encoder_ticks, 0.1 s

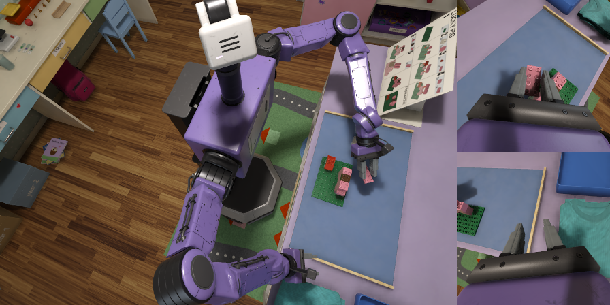R joints 165 45 -31 136 -56 22 154, 429 -346 146, 66 24 -71, 34 -94 0, 40. L joints 87 45 75 108 64 34 5, 538 27 147, 38 -61 -70, -85 -53 0, 31. Torso joints 788. Base. Camera 258 -362 1077, -24 30 -92, 92 36 -13
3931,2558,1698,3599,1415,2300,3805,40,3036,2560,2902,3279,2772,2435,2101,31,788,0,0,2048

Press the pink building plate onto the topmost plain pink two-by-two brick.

3931,2558,1698,3599,1415,2300,3805,40,3009,2543,2924,3343,2478,2543,2408,0,788,0,0,2048
